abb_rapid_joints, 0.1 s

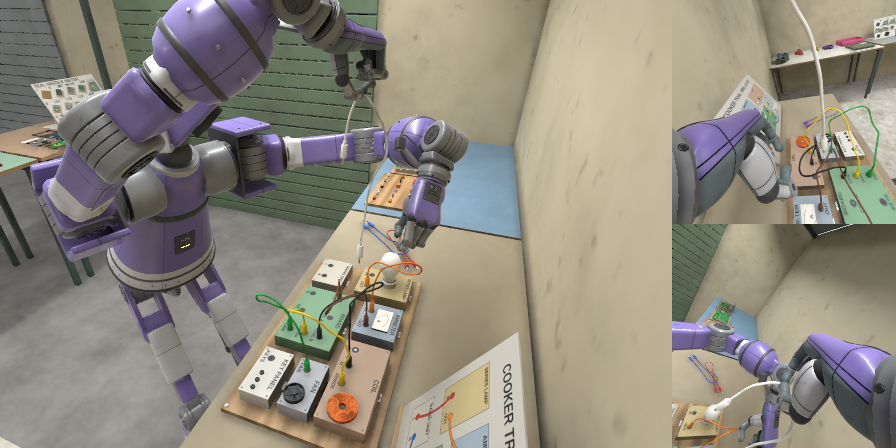R joints 154 -1 -71 52 129 -72 -23, 442 198 555, 6 31 -95, 1 95 31, 0, tips 18 38 107, 19 51 108, 6 44 64, -10 42 57. L joints 120 61 -74 85 122 -80 -15, 512 232 278, -28 -24 -93, -65 76 0, 13, tips 17 -27 107, 17 -67 108, 6 -43 74, -10 -40 66. Torso joints 402. Base. Camera 868 -306 694, -60 62 -50, 71 70 1
T_ROB_R: MoveAbsJ [153.5,-0.6,-71.0,51.8,129.1,-71.7,-22.6], vmax, fine, tool0;
T_ROB_R: g_MoveTo 0.0;
T_ROB_R: Set_thumb [17.6,38.3,107.3];
T_ROB_R: Set_index [19.1,51.3,108.1];
T_ROB_R: Set_middle [6.4,44.5,63.5];
T_ROB_R: Set_ring [-9.9,42.4,56.9];
T_ROB_L: MoveAbsJ [120.4,61.2,-74.0,85.1,121.5,-80.1,-15.5], vmax, fine, tool0;
T_ROB_L: g_MoveTo 13.4;
T_ROB_L: Set_thumb [17.3,-26.9,106.6];
T_ROB_L: Set_index [17.3,-67.2,107.6];
T_ROB_L: Set_middle [6.0,-43.3,74.3];
T_ROB_L: Set_ring [-9.9,-40.0,65.8];
Set_torso [402.0];
Set_base [0.0,0.0,0.0];

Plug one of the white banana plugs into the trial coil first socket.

T_ROB_R: Set_thumb [18.0,43.8,104.3];
T_ROB_R: Set_index [19.9,46.4,105.1];
T_ROB_R: Set_middle [6.4,44.5,63.4];
T_ROB_R: Set_ring [-9.9,41.7,56.8];
T_ROB_L: Set_thumb [17.2,-26.6,106.9];
T_ROB_L: Set_index [17.2,-67.1,107.5];
T_ROB_L: Set_middle [6.0,-43.4,74.6];
T_ROB_L: Set_ring [-9.9,-39.9,65.8];
Set_base [-0.2,0.1,0.0];
